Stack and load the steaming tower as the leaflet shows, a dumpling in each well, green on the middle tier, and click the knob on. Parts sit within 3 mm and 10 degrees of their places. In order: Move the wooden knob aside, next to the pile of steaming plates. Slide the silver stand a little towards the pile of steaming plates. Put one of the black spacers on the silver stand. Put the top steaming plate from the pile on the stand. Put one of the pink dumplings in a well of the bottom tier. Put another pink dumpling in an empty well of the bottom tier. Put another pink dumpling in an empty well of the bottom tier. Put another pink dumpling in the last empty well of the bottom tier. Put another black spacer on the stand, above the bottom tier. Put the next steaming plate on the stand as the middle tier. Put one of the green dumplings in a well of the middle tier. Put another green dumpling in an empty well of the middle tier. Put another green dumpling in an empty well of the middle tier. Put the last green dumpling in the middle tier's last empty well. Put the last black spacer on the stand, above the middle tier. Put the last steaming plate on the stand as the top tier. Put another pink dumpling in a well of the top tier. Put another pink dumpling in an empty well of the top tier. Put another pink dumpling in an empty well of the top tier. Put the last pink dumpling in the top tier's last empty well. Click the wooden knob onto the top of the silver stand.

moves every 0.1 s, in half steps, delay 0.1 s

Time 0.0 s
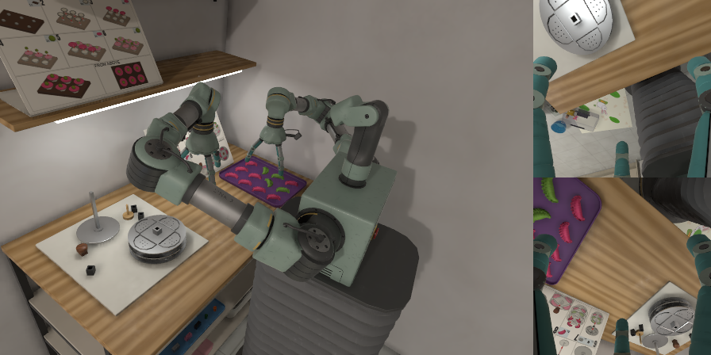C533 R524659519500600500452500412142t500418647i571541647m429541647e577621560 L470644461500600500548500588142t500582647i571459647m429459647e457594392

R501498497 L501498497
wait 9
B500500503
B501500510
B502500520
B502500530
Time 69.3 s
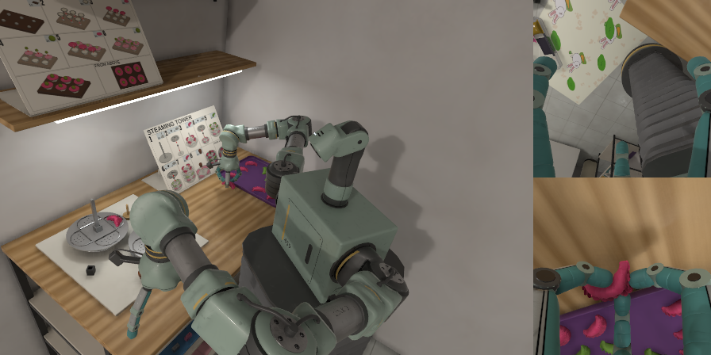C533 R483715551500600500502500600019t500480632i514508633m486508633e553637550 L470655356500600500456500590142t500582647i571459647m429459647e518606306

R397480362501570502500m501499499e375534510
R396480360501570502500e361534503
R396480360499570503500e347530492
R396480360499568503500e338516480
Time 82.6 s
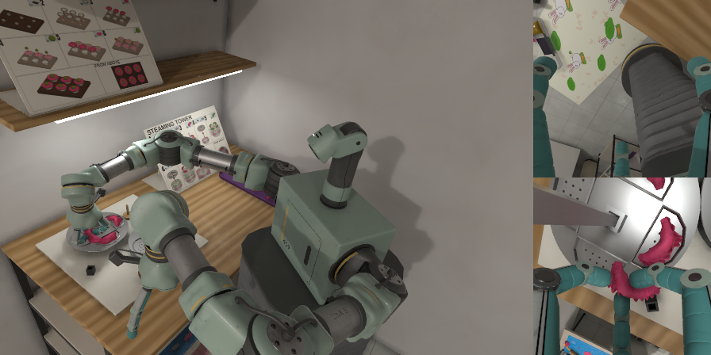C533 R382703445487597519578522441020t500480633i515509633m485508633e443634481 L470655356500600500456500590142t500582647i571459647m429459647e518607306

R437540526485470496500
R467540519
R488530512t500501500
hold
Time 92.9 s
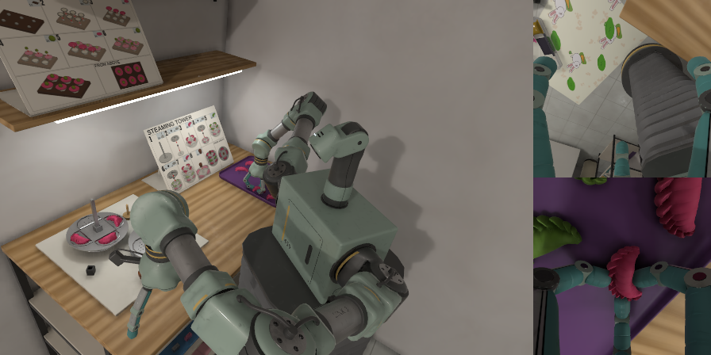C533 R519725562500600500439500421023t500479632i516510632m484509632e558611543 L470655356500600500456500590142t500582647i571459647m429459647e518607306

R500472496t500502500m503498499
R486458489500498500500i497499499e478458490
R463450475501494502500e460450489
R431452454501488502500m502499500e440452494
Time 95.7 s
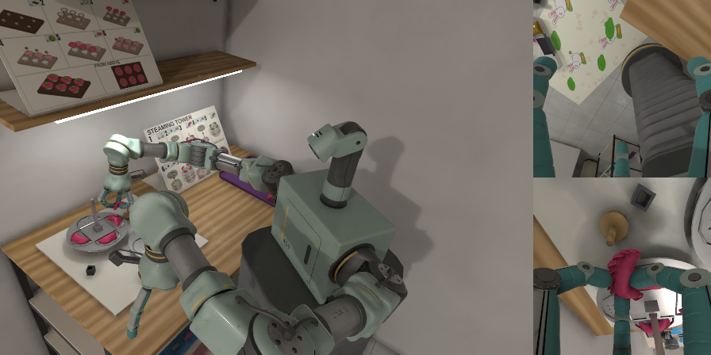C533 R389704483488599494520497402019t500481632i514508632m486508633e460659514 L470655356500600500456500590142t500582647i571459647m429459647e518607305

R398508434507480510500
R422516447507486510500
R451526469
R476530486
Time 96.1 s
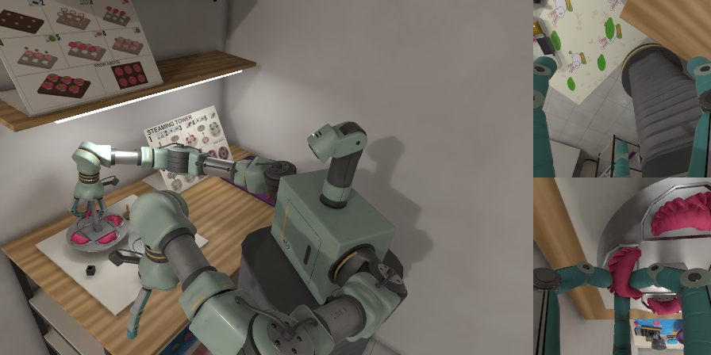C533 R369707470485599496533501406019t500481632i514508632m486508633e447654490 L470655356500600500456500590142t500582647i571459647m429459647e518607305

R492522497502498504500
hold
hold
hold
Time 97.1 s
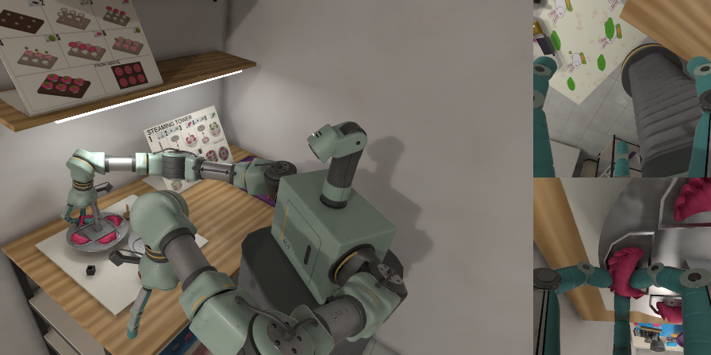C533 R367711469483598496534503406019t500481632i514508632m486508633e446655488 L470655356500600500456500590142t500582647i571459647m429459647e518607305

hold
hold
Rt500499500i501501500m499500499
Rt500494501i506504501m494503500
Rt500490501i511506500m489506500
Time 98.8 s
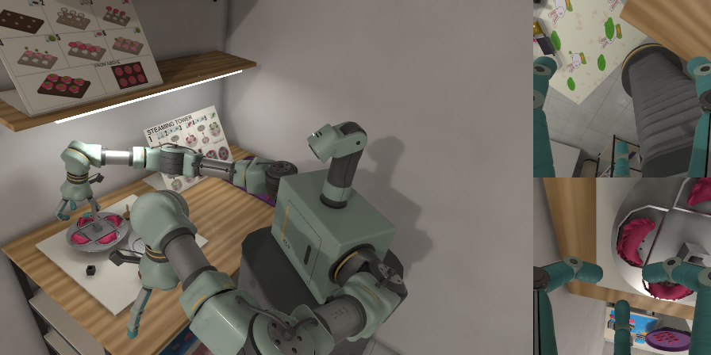C533 R364701464480598495561508421046t500469632i527516633m473516633e445649485 L470655356500600500456500590142t500582647i571459647m429459647e518607305

R501486449528412505500
R508490448531412501500
R515494445534412498500
R521496445536414493500
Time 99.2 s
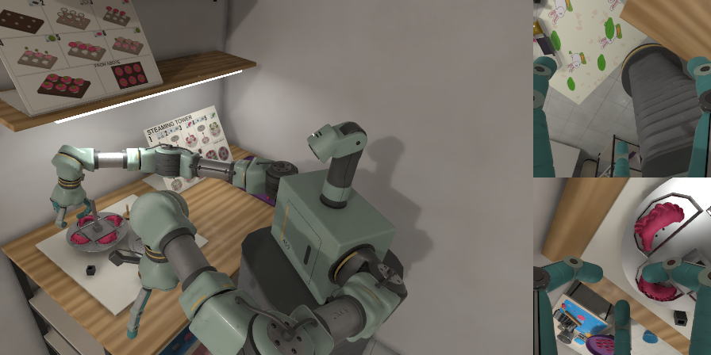C533 R363700456479598500590519462046t500469632i527516633m473516633e443647479 L470655356500600500456500590142t500582647i571459647m429459647e518607305

R525498443537414490500
R531502442540416487500
R535504441538416483500
R540506438539416478500
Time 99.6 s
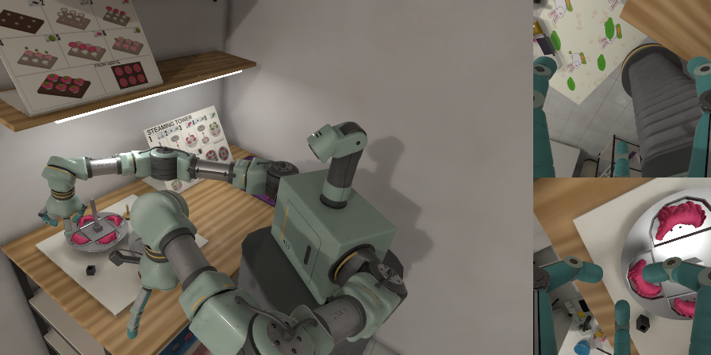C533 R366700447482598511598517513046t500470632i527516633m473516633e441644471 L470655356500600500456500590142t500582647i571459647m429459647e518607306

R543506439538416477500
R546508440534416474500
R548510441533416470500
R552510440529416467500
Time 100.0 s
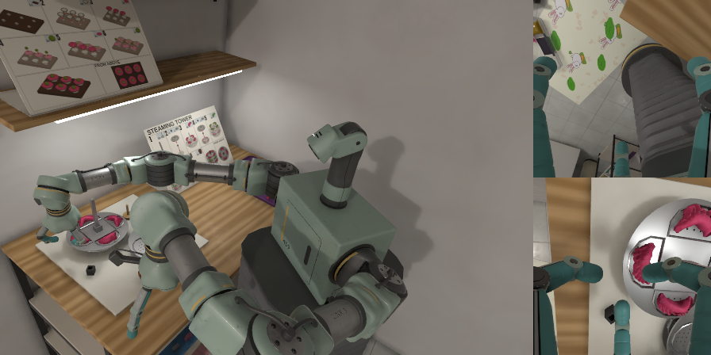C533 R372702438486596524581497559046t500470632i527516633m473516633e441642461 L470655356500600500456500590142t500582647i571459647m429459647e518607306

R556512438528416465500
R561512440526418464500
R565512440522422462500
R567512444520432462500
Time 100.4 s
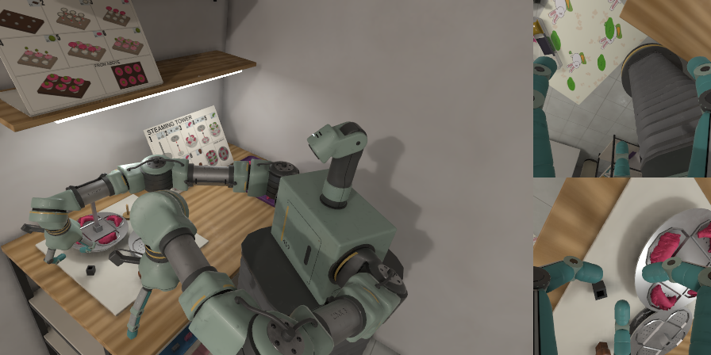C533 R380704428491594534542473587046t500470632i527516633m473516633e441641452 L470655356500600500456500590142t500582647i571459647m429459647e518607306

R565514449518440466500
R556520464512456473500
R540524482509470481500
R526524495
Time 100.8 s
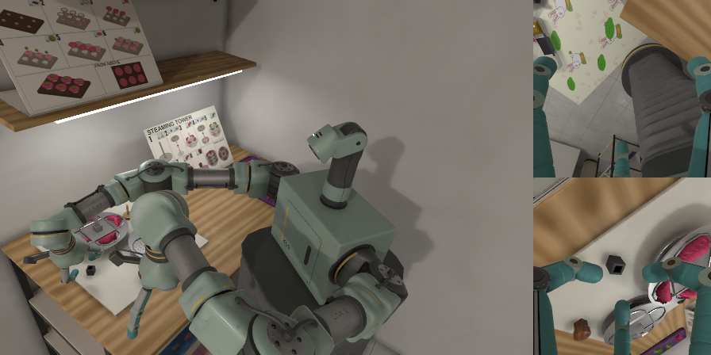C533 R390707419495591541503459591046t500470632i527516633m473516633e442641445 L470655356500600500456500590142t500582647i571459647m429459647e518607306

R513514501502492495500
Re502518490 Le496504502
hold
hold
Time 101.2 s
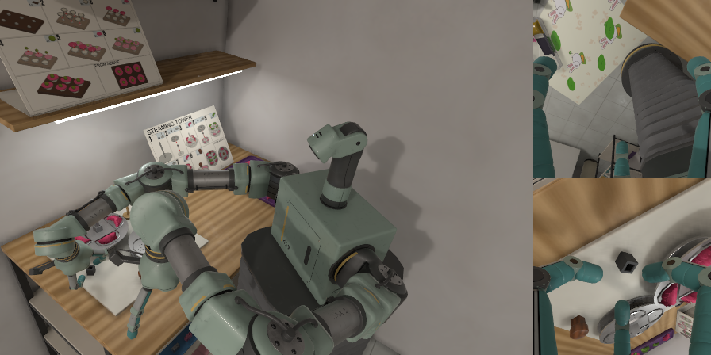C533 R393710418497591542494457590046t500470632i527516633m473516633e442642444 L470655356500600500456500590142t500582647i571459647m429459647e518607306

hold
hold
Rt500510501i494496503m506496503
Rt500508507
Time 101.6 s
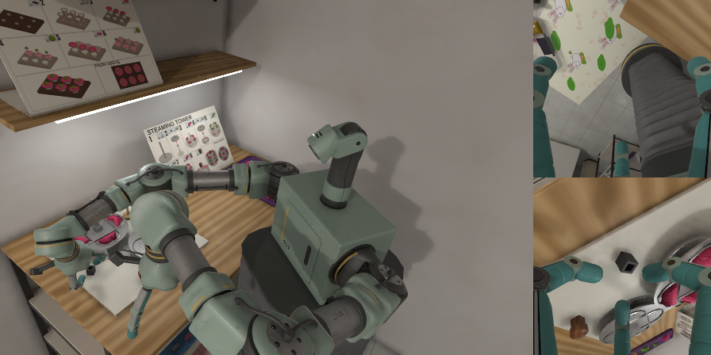C533 R393710418497591542494458590045t500470633i527516633m473516633e442643444 L470655356500600500456500590142t500582647i571459647m429459647e518607306

Rt500509506i494496503m506496503
Rt500511503i493496502m506496502
Rt500514500i496498503m504498503
Rt500515498i499499503m502499503
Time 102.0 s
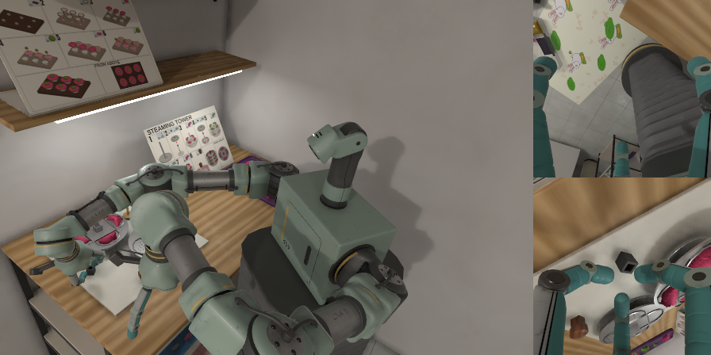C533 R393710418497591542494458590024t500484639i519511637m481511637e442643444 L470655356500600500456500590142t500582647i571459647m429459647e518607306

Rt500512498i502501504m499501504
Rt500507499i503502504m497502504
Ri503502504m496502504
Rt500500502i504502504m496502504
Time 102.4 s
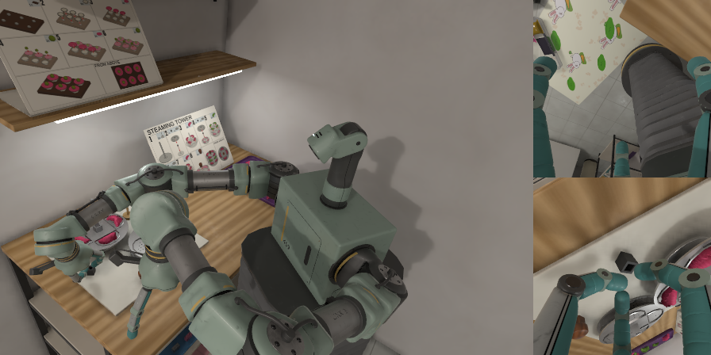C533 R393710418497591542494458590018t500498637i521512642m479512642e442643444 L470655356500600500456500590142t500582647i571459647m429459647e518607306

Rt500498504i504502504m496503504
Rt500496506i503502503m497502503
Rt500494506
Rt500494505
hold
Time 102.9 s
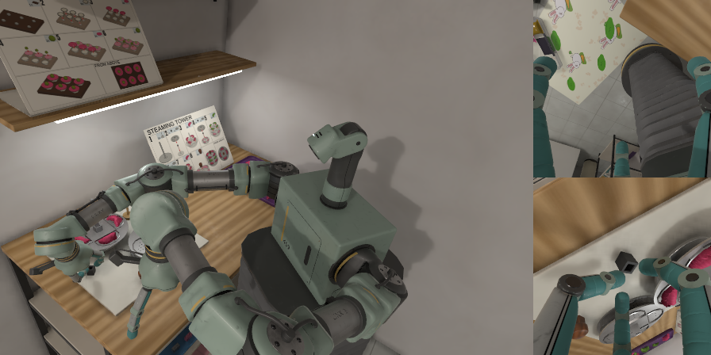C533 R393710418497591542494458590028t500494644i526515647m474515647e442643444 L470655356500600500456500590142t500582647i571459647m429459647e518607306

hold
R503498503
hold
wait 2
R504514509500496500500
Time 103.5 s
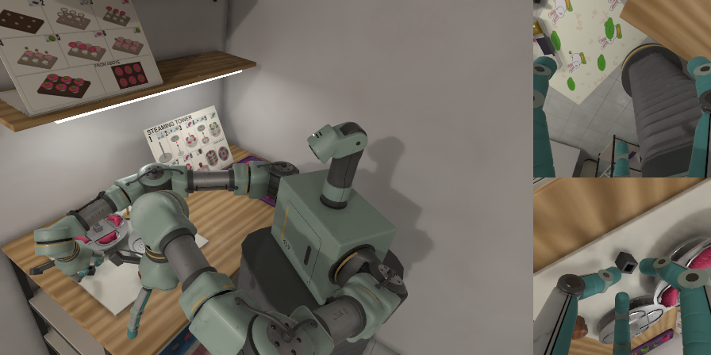C533 R393710418497591542494458590031t500490646i526515647m474515647e442643445 L470655356500600500456500590142t500582647i571459647m429459647e518607306

R503530516500492500500
R502542523
R499540522
R501528517
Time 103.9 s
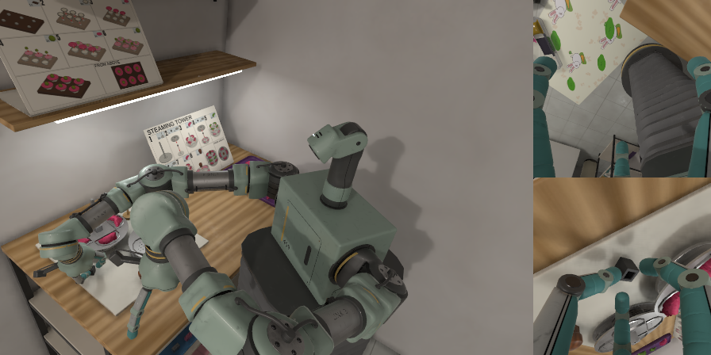C533 R392715421496591542491458590031t500490646i526515647m474515647e442645447 L470655356500600500456500590142t500582647i571459647m429459647e518607306

R501514508
R503502503
hold
hold
hold
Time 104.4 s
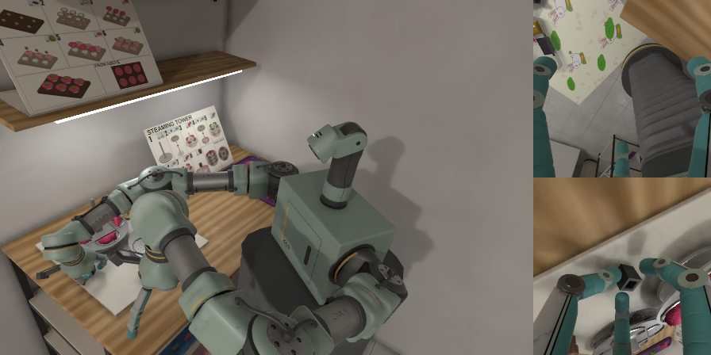C533 R392718422496591542491458590031t500490646i526515647m474515647e442648448 L470655356500600500456500590142t500582647i571459647m429459647e518607306

Ri496498501m503498501
hold
Rm503498501
Ri496498501m504498501
Ri496498501
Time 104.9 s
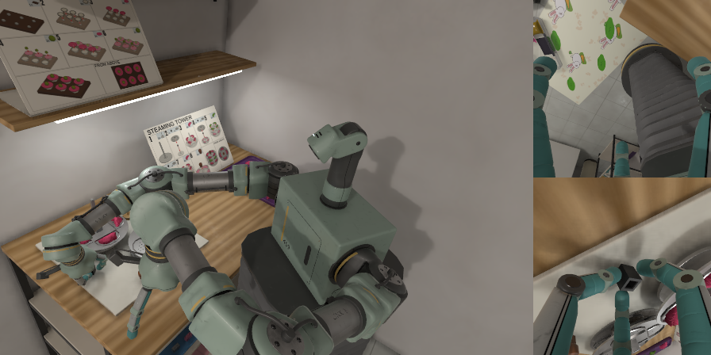C533 R392718422496591542491458590026t500490646i523513648m477513648e442648448 L470655356500600500456500590142t500582647i571459647m429459647e518607306

Rm504498501
Ri496497500m504498500
Ri495497500m504497500
Ri495497499m505497499
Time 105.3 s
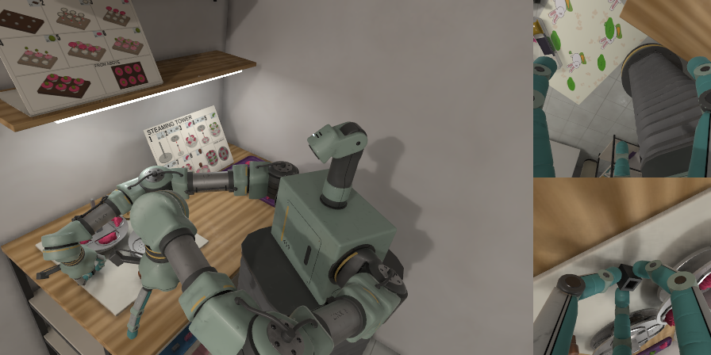C533 R392718422496591542491458590020t500490646i519511649m481511649e442648448 L470655356500600500456500590142t500582647i571459647m429459647e518607306

Ri494497498m505497499
Ri494497498m506497499
Ri494497498
Rm507498498
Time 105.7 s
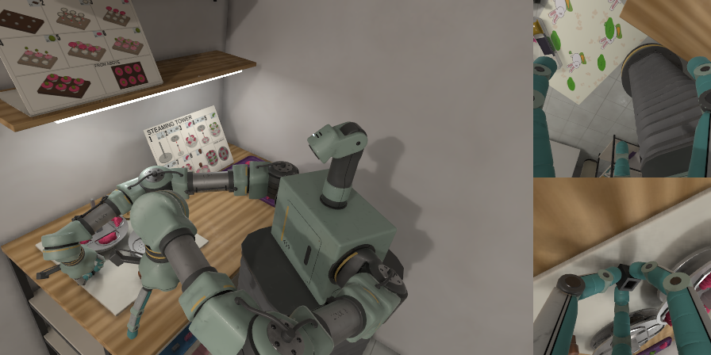C533 R392718422496591542491458590016t500490646i516508649m483509649e442648448 L470655356500600500456500590142t500582647i571459647m429459647e518607306

hold
R503486503
R503466503500498500500t500501500
R502436514500494500500
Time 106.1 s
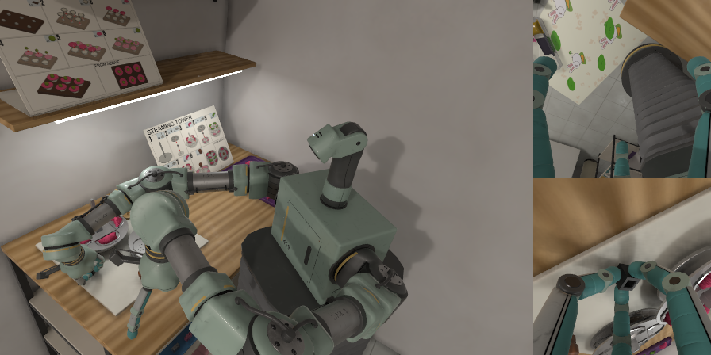C533 R392718422496591542491458590015t500490647i516508649m484509649e442648448 L470655356500600500456500590142t500582647i571459647m429459647e518607306

R499404531500484500500
R495382553500472500500
R491368574500456500500
R490364590500442500500
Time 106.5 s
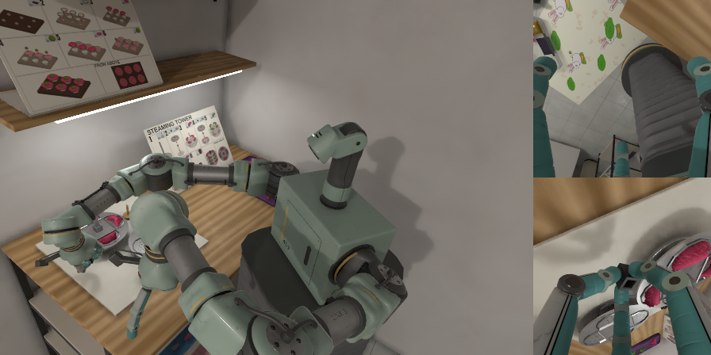C533 R391705426492591542484458589015t500490647i516508649m484509649e441638455 L470655356500600500456500590142t500582647i571459647m429459647e518607306

R489364599500434500500
R488370602500430500500e529428629
R488378602500430500500
R489400597502434499500
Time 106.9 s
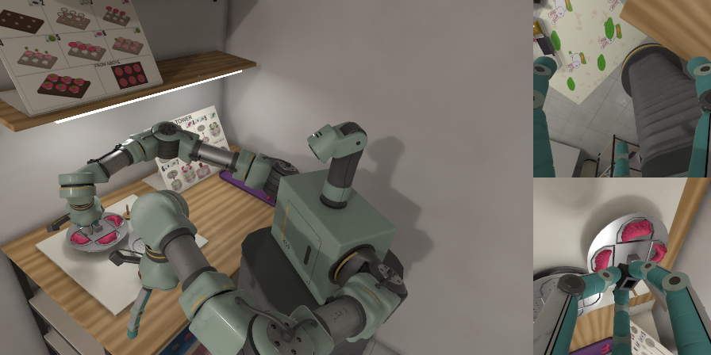C533 R389683441478591536454458578015t500490647i516508649m484509649e444623477 L470655356500600500456500590142t500582647i571459647m429459647e518607306

R489426588502442499500
R491462572502456499500
R493494549500470500500
R498512529
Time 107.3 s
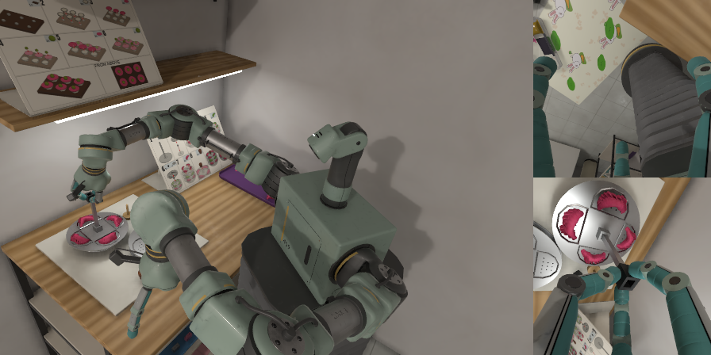C533 R386670456467591527431458558015t500490647i516508649m484509649e451617495 L470654356500600500456500590142t500582647i571459647m429459647e518607306

hold
hold
hold
hold
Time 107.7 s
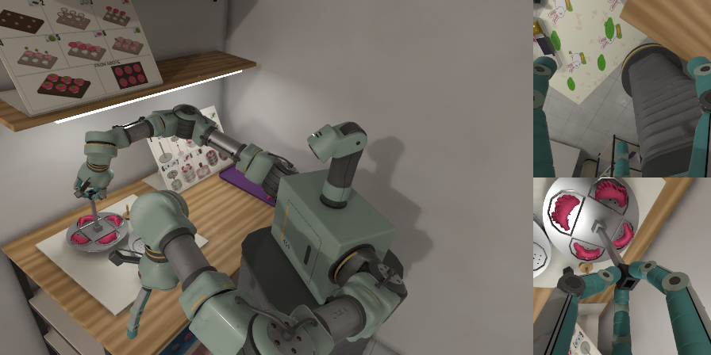C533 R386672460466591524427458553015t500490647i516508649m484509649e452619499 L470655356500600500456500590142t500582647i571459647m429459647e518607306

hold
hold
R502498499498504496500
R500500500496508495500
R499504498496508495500
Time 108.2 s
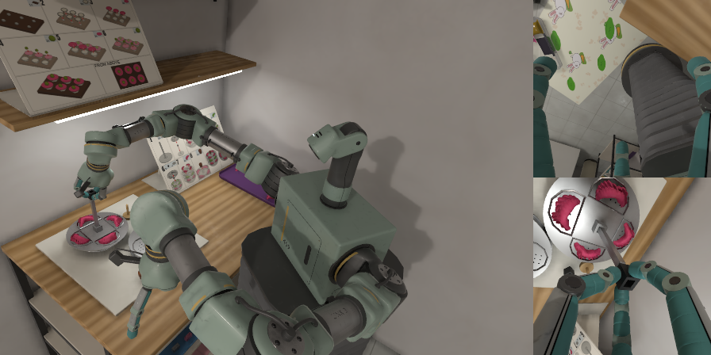C533 R386672460467591524427459555015t500490647i516508649m484509649e452619499 L470655356500600500456500590142t500582647i571459647m429459647e518607306

R500508500
R502510499
R504510500
R504510500
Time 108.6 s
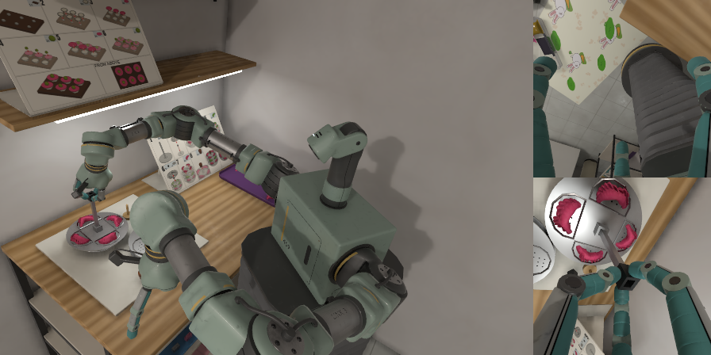C533 R385674460469592524428461557015t500490647i516508649m484509649e452620498 L470655356500600500456500590142t500582647i571459647m429459647e518607306

R504510498
R504508498
hold
hold
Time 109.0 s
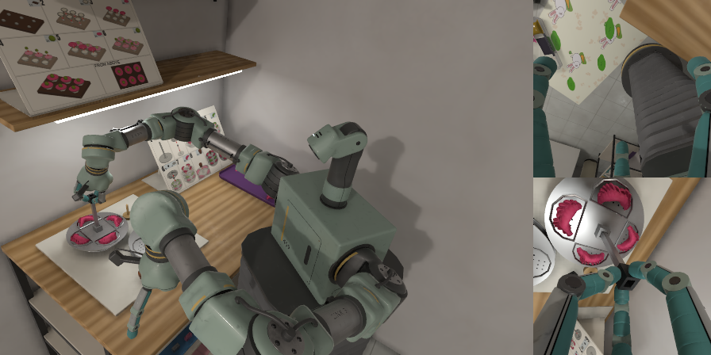C533 R385676460469592524428461557015t500490647i516508649m484509649e451621498 L470655356500600500456500590142t500582647i571459647m429459647e518607306

hold
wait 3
R502496499
hold
hold
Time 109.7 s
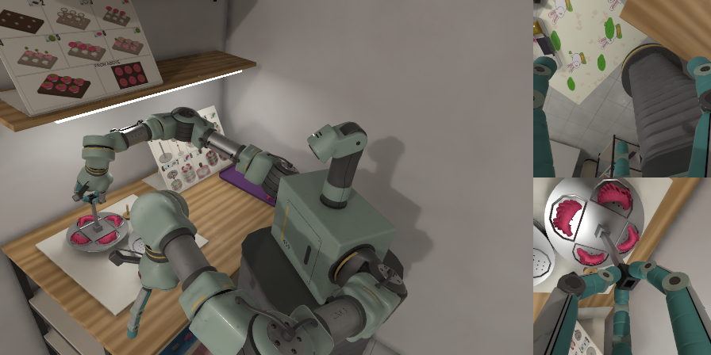C533 R385676460469592524428461557015t500490647i516508649m484509649e451621498 L470655356500600500456500590142t500582647i571459647m429459647e518607306

R504496498
hold
hold
R504516498
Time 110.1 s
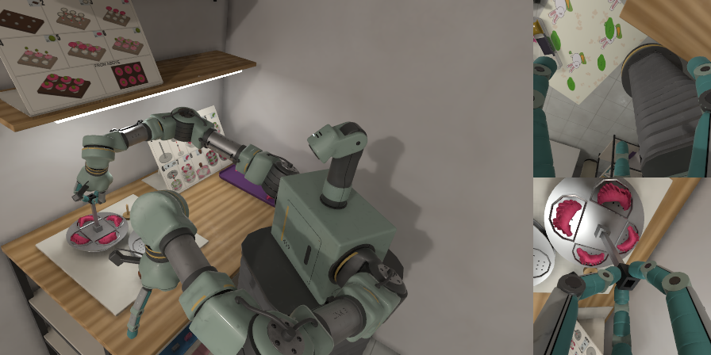C533 R385676460469592524428461557015t500490647i516508649m484509649e451621498 L470655356500600500456500590142t500582647i571459647m429459647e518607306

R504540498
R504570498
R502588499
R503596501
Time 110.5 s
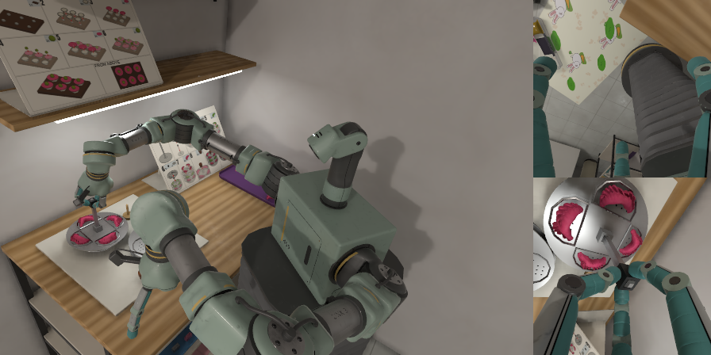C533 R385684460469592524428461557015t500490647i516508649m484509649e450626498 L470655356500600500456500590142t500582647i571459647m429459647e518607306

R503594501
R504576500
R504554500
R504528498
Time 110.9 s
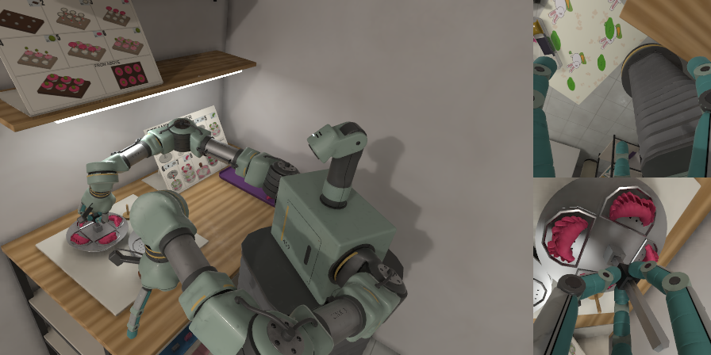C533 R385698460469592524428461557015t500490647i516507649m484509649e450632498 L470655356500600500456500590142t500582647i571459647m429459647e518607306

R504512498
hold
hold
hold
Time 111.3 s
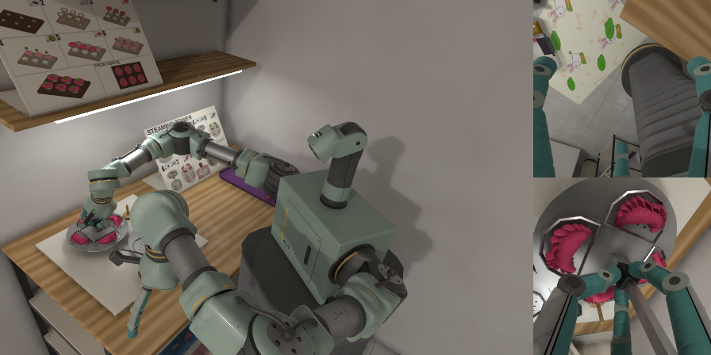C533 R385702460469592524428461557015t500490647i516507649m484509649e449634498 L470655356500600500456500590142t500582647i571459647m429459647e518607306

Ri504502500m496502500
hold
Rt500501499
Rt500501499i504502500m496502500
Rt500501499i505503500m495503500
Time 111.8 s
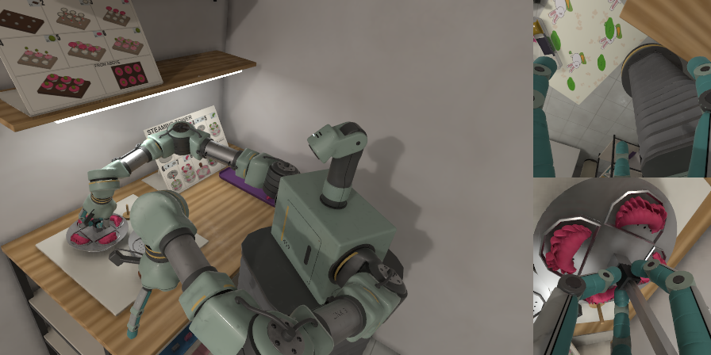C533 R385702460469592524428461557020t500490647i519509649m481510649e449634498 L470655356500600500456500590142t500582647i571459647m429459647e518607306

hold
Rt500499500
Rt500499501
hold
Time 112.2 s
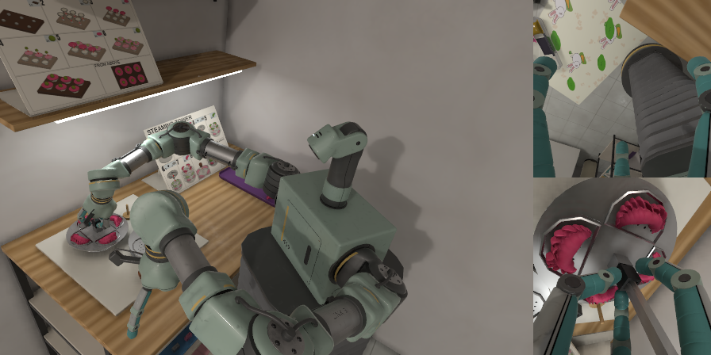C533 R385702460469592524428461557026t500490646i524512649m476513649e449634498 L470655356500600500456500590142t500582647i571459647m429459647e518607306

hold
R509478496t500482497i506506488m493505487
R514462492500502500500t500480492i503504484m496503484
R513454485496510500500t500483486
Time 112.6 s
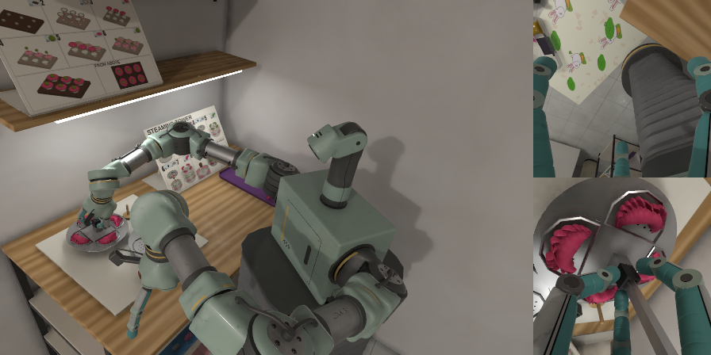C533 R385701460469592524428461557031t500485646i525513646m476513646e449634498 L470655356500600500456500590142t500582647i571459647m429459647e518607306

R507460482489522500500i503502495
R497474479481540502500t500498496i501501500m500501500
R490484478475556502500t500502502i492495496m509495496
R486496478471570500500t500496502i499499499m501499499
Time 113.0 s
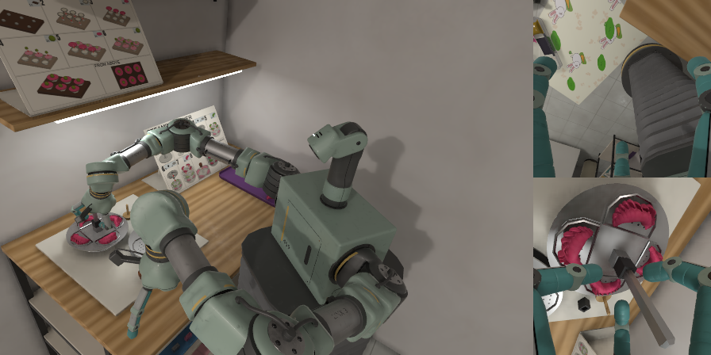C533 R386695457471593522435464566047t500469634i528516634m472516634e449631497 L470655356500600500456500590142t500582647i571459647m429459647e518607306

R486500478469578499500t500500498i500500499m500500499
R485506481469584499500t500500497i503502501m496502501
R486506482471586498500
R486508482472586497500
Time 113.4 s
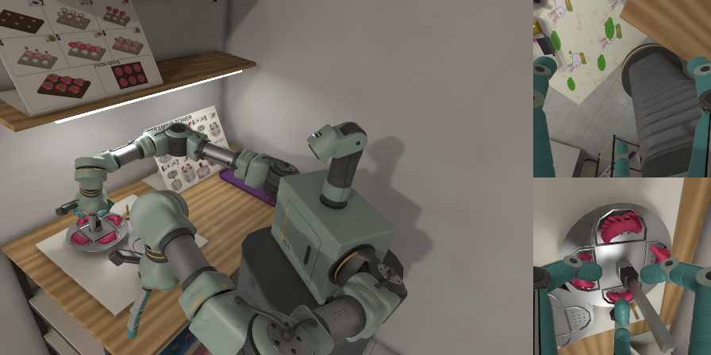C533 R384696453479596517468477592044t500469634i525515632m475515632e447634493 L470655356500600500456500590142t500582647i571459647m429459647e518607306

R486508482473586494500
R486508482475588494500
R486508482479588492500
R485510481481584491500
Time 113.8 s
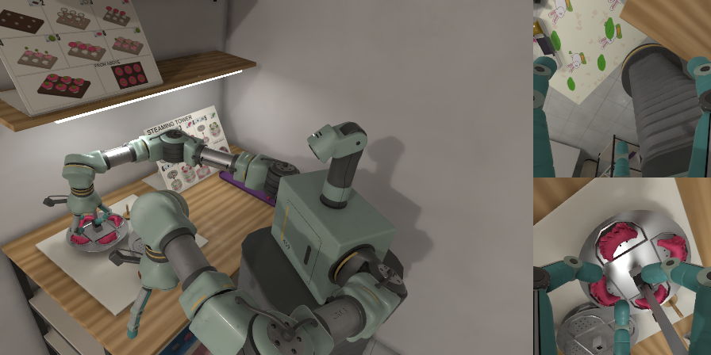C533 R381698451489599509517493598045t500469633i526515633m473515633e445637487 L470655356500600500456500590142t500582647i571459647m429459647e518607306

R487512480484578489500
R487516482487568490500
R488520483490556493500
R492526488496538495500
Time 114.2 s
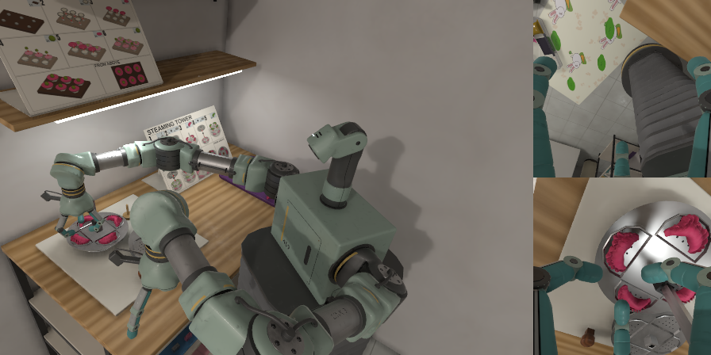C533 R378700447497600502558500581045t500469633i526515633m473515633e443640479 L470655356500600500456500590142t500582647i571459647m429459647e518607306

R496530491497524497500
R500524496
hold
hold
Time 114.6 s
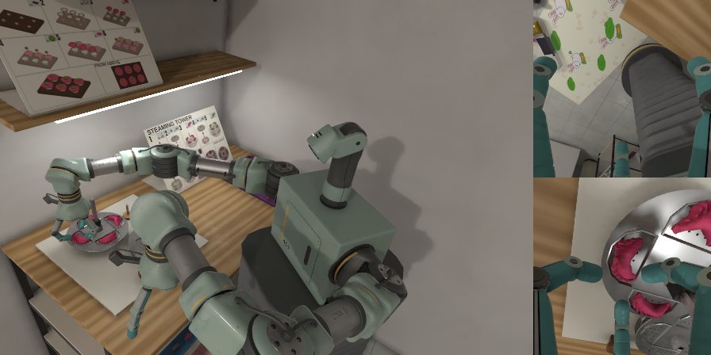C533 R376705446500600500572500569045t500469633i526515633m473515633e442643474 L470655356500600500456500590142t500582647i571459647m429459647e518607306

hold
hold
R504510500
R504522500
R506530499
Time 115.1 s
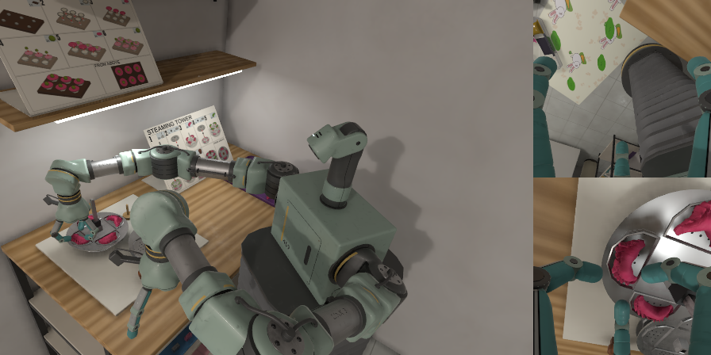C533 R376706446500600500572500569045t500469633i526515633m473515633e442644474 L470655356500600500456500590142t500582647i571459647m429459647e518607306

R506528499
R506518499
hold
hold
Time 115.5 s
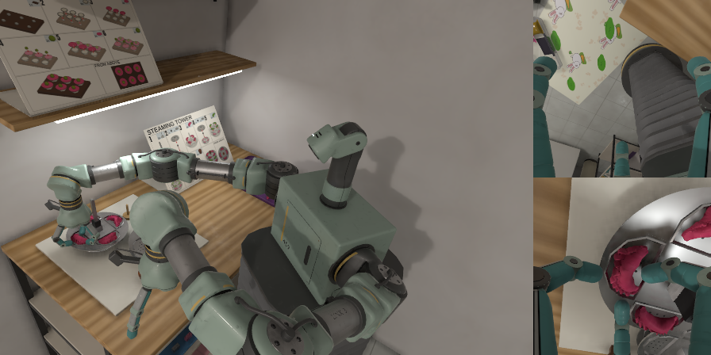C533 R376712446500600500572500569045t500469633i526515633m473515633e442647474 L470655356500600500456500590142t500582647i571459647m429459647e518607306

hold
Rt500502500i496498500m504498500
Rt500509500
Rt500507500i496497500m505498500
Rt500505500i496497500m504497500
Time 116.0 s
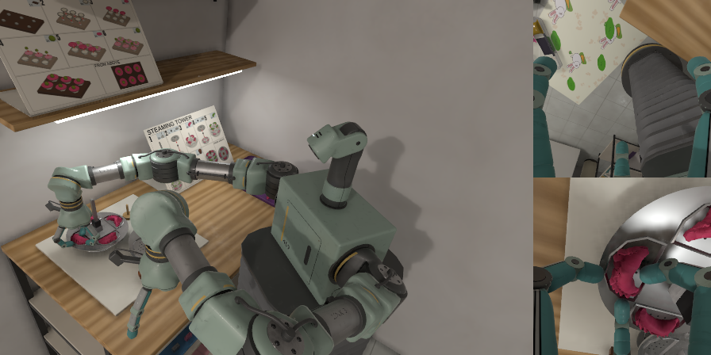C533 R376712446500600500572500569039t500473633i524514633m476514633e442647474 L470655356500600500456500590142t500582647i571459647m429459647e518607306

Rt500503500i496497500m504497500
Rt500500499i498499499m502499499
Rt500501500i498499500m502499500
Rt500500499i498499499m503499499
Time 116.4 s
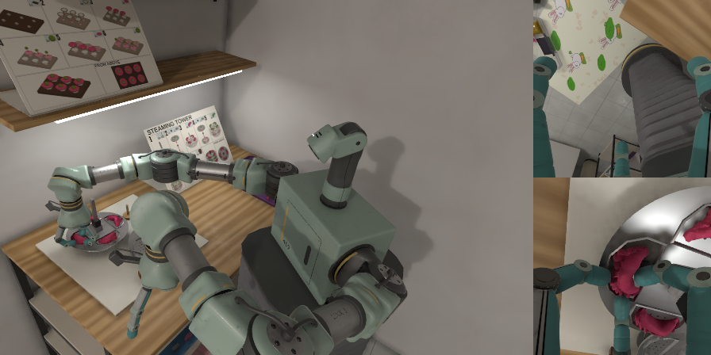C533 R376712446500600500572500569029t500478632i519511632m480511632e442647474 L470655356500600500456500590142t500582647i571459647m429459647e518607306

Rt500501498i496498498m504498498
Rt500500499i499500500m501499500
Rt500500501i501501501m499500501
hold
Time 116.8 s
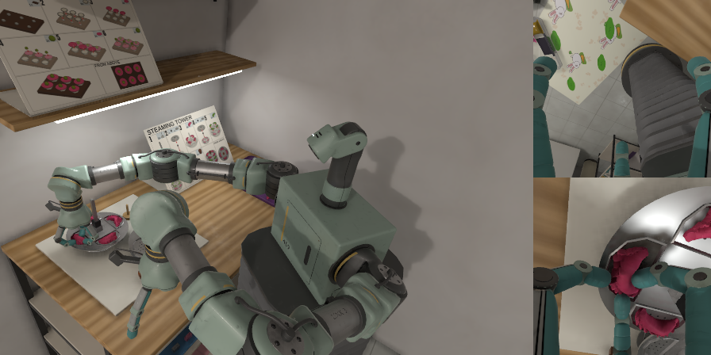C533 R376712446500600500572500569025t500478631i517510632m483510632e442647474 L470655356500600500456500590142t500582647i571459647m429459647e518607306

Rm499501501
hold
hold
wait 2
R504496498500506500500
